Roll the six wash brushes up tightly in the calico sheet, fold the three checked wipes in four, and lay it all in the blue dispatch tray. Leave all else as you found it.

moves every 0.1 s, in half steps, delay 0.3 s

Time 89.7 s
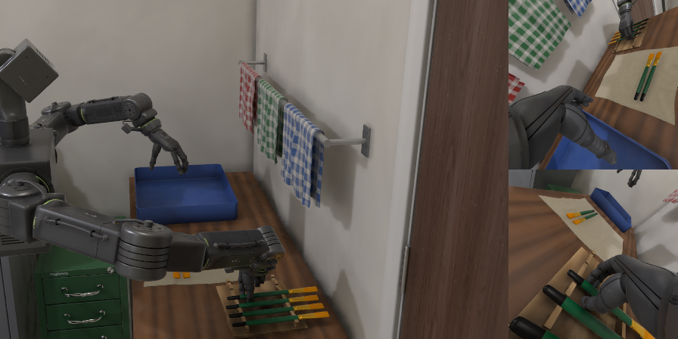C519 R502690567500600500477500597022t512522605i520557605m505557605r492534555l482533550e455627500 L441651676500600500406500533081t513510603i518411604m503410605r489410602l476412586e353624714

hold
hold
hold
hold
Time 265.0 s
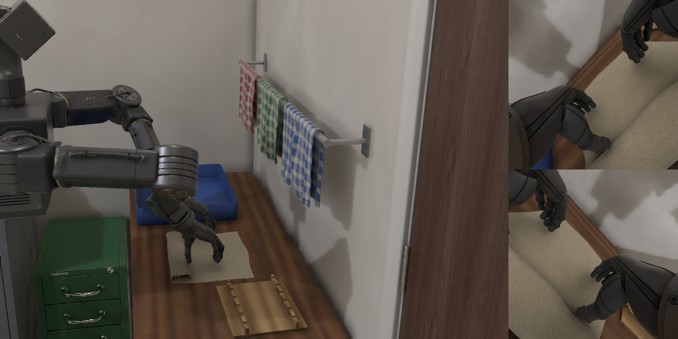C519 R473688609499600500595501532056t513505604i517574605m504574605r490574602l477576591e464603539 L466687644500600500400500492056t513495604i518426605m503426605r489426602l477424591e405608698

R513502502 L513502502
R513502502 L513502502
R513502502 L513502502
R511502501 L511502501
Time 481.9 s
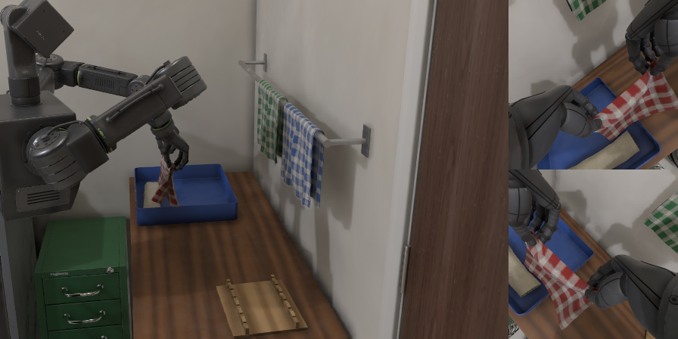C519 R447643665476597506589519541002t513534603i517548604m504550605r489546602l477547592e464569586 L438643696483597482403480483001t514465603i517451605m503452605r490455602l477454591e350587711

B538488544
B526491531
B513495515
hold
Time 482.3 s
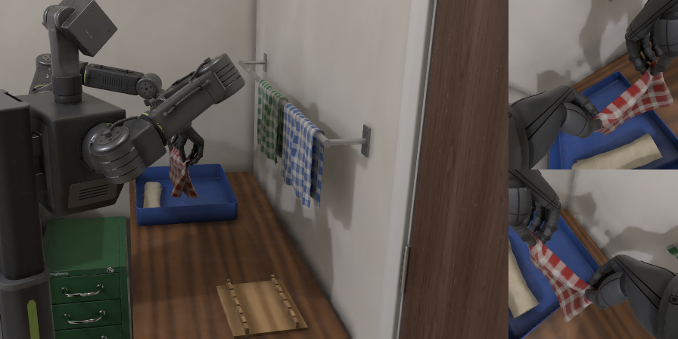C519 R455644682475597501582521554002t513534603i517548604m504550605r489546602l477547592e482569605 L441644710485597479407479469001t514465603i517451605m503452605r490455602l477454591e350587711

hold
hold
hold
hold
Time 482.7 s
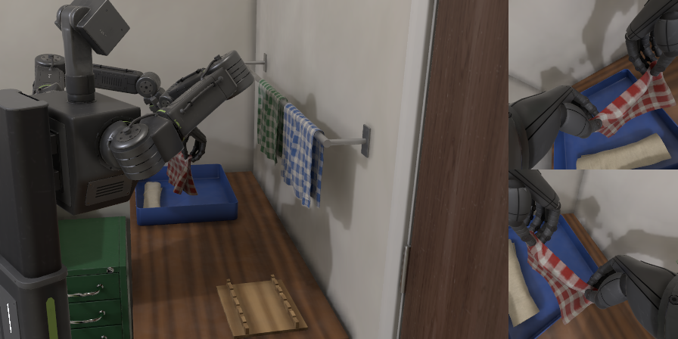C519 R455644686475597500580520557002t513534603i517548604m504550605r489546602l477547592e488569613 L440643714487597479409480465001t514465603i517451605m503452605r490455602l477454591e349587711

hold
hold
hold
hold
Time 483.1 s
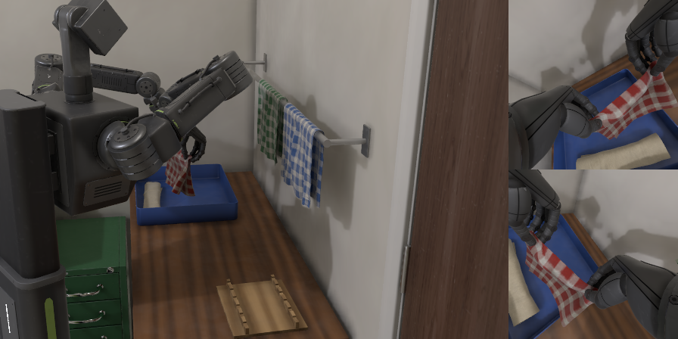C519 R456644686475597500580521557002t513534603i517548604m504550605r489546602l477547592e488569613 L440644714486597478409479465001t514465603i517451605m503452605r490455602l477454591e350587712

hold
hold
hold
hold
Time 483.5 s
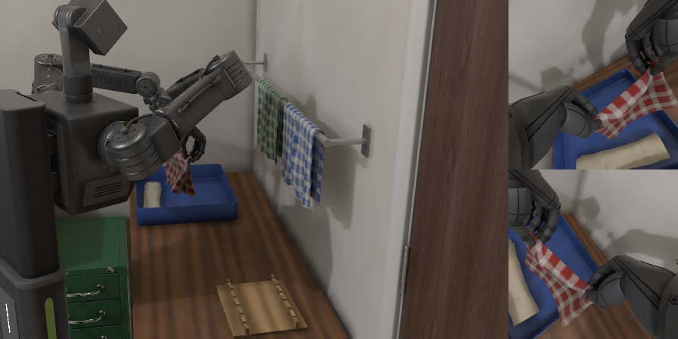C519 R455644686475597500580520557002t513534603i517548604m504550605r489546602l477547592e488569613 L440643714487597479408480465001t514465603i517451605m503452605r490455602l477454591e350587711

hold
hold
hold
hold
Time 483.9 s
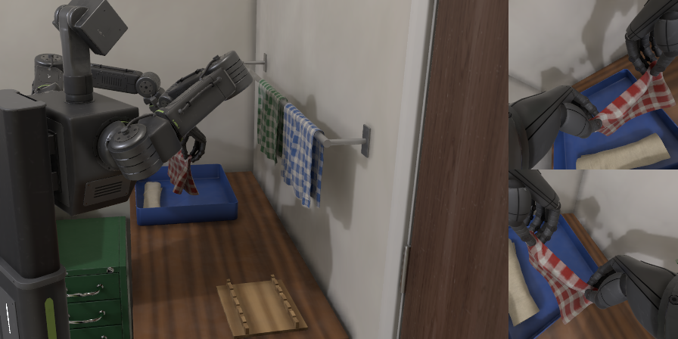C519 R456644686475597500580520557002t513534603i517548604m504550605r489546602l477547592e488569613 L440644714487597479408480465001t514465603i517451605m503452605r490455602l477454591e350587711

hold
hold
hold
hold
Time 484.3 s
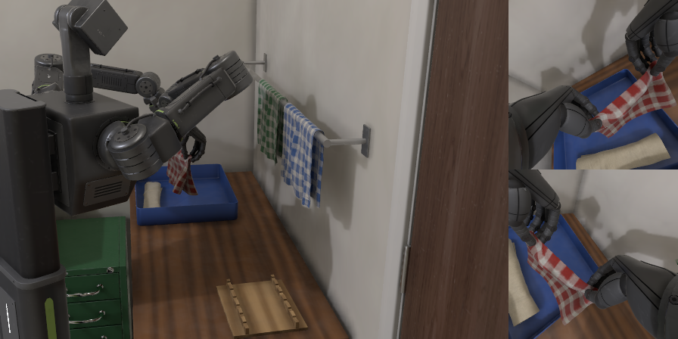C519 R456644686475597500580520557002t513534603i517548604m504550605r489546602l477547592e488569613 L440644714487597479408480465001t514465603i517451605m503452605r490455602l477454591e350587711

hold
hold
hold
hold
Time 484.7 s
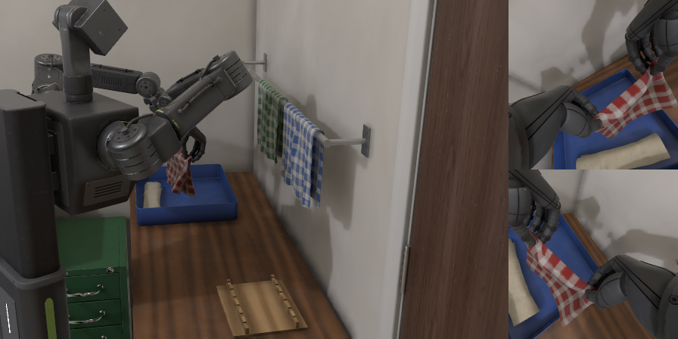C519 R456644686475597500580520557002t513534603i517548604m504550605r489546602l477547592e488569613 L440644714487597479408480465001t514465603i517451605m503452605r490455602l477454591e350587711

hold
hold
hold
hold
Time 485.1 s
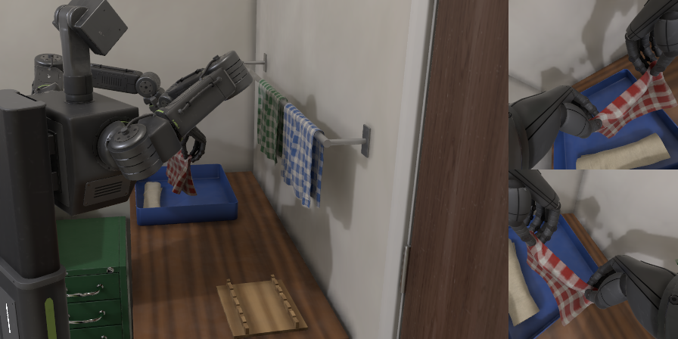C519 R456644686475597500580520557002t513534603i517548604m504550605r489546602l477547592e488569613 L440644714487597479408480465001t514465603i517451605m503452605r490455602l477454591e350587711

hold
hold
hold
hold
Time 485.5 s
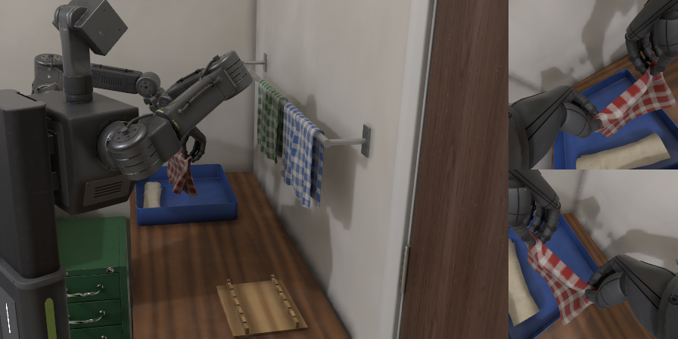C519 R456644686475597500580520557002t513534603i517548604m504550605r489546602l477547592e488569613 L440644714487597479408480465001t514465603i517451605m503452605r490455602l477454591e350587711

hold
hold
hold
hold
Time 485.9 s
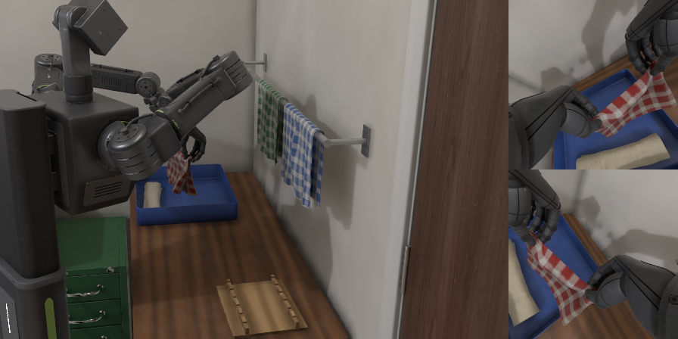C519 R456644686475597500580520557002t513534603i517548604m504550605r489546602l477547592e488569613 L440644714487597479408480465001t514465603i517451605m503452605r490455602l477454591e350587711

hold
R498500499 L500500500
R495502502500502500500e503518508 L498502504500502500500
R489504510500506500500e498528517 L495504511500506500500
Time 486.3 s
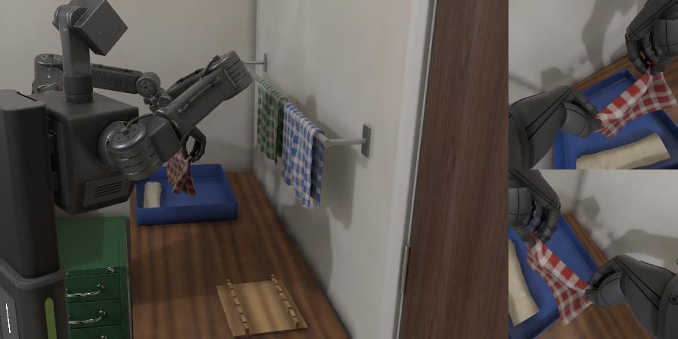C519 R456644686475597500580520557002t513534603i517548604m504550605r489546602l477547592e488569613 L440644714487597479408480465001t514465603i517451605m503452605r490455602l477454591e350587711

R481508515500510500500e493532523 L491506518500510500500
R476510522500512500500e485538531 L490510526502512501500
R472512526502514501500e484546534 L487512532502514501500
R469512527500514500500e481552535 L486514533502514501500
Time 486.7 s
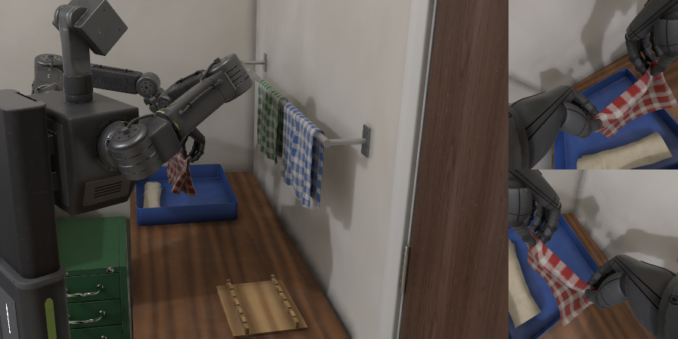C519 R455644687475597500581521555002t513534603i517548604m504550605r489546602l477547592e488571614 L440644715486597479408480467001t514465603i517451605m503452605r490455602l477454591e350587712

R471514528502516501500e477556538 L486512533500514500500t500493497
R469516527500516500500e477556533 L486516533500514500500
R470520525502516501500e475556533 L485518531500514500500
R470526521502514501500e471552533 L485526526502514501500
